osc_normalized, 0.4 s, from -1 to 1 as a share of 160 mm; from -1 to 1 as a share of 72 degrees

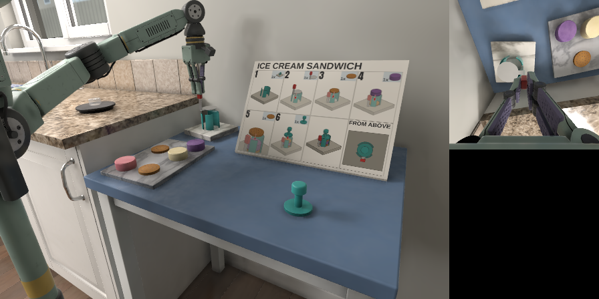R 754 -312 176, 0 0 -100, -82 58 0, 11. Base. Camera -221 -557 338, 92 16 -37, 15 -99 -5

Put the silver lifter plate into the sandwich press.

[-0.020, -0.008, -0.003, 0.000, 0.000, 0.000, 0.87, 0.000, 0.000, 0.000]
